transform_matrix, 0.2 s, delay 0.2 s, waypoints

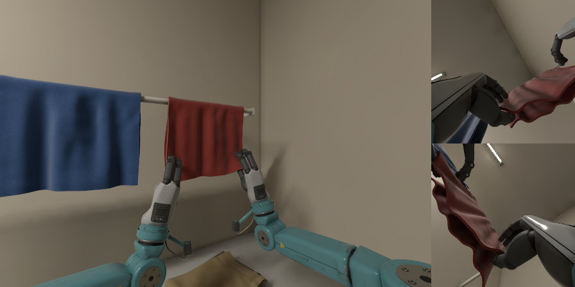R 738 -163 1272, 78 22 58, -61 9 79, 32, tips 15 23 125, 21 71 125, 4 70 125. L 668 32 1260, 81 -5 59, 58 22 -78, 32, tips 15 -23 124, 22 -70 126, 4 -70 126. Base. Head -8 0. Camera 205 -13 1325, 99 -14 0, -14 -99 0
right matrix: -0.124 -0.613 0.780 0.738 0.971 0.087 0.223 -0.163 -0.205 0.785 0.585 1.272; gripper: 0.032; thumb: 0.015 0.023 0.125; index: 0.021 0.071 0.125; middle: 0.004 0.070 0.125
left matrix: 0.089 0.581 0.809 0.668 -0.974 0.219 -0.050 0.032 -0.206 -0.784 0.585 1.260; gripper: 0.032; thumb: 0.015 -0.023 0.124; index: 0.022 -0.070 0.126; middle: 0.004 -0.070 0.126
base: 0.000 0.000 0.000
head: -0.141 0.000

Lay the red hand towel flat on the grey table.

right matrix: -0.133 -0.613 0.779 0.742 0.970 0.082 0.230 -0.164 -0.205 0.786 0.584 1.267; gripper: 0.018; thumb: 0.015 0.031 0.125; index: 0.021 0.062 0.125; middle: 0.004 0.062 0.125
left matrix: 0.089 0.576 0.813 0.671 -0.975 0.216 -0.047 0.032 -0.203 -0.788 0.581 1.255; gripper: 0.018; thumb: 0.015 -0.029 0.124; index: 0.022 -0.060 0.126; middle: 0.004 -0.061 0.126
head: -0.143 0.001
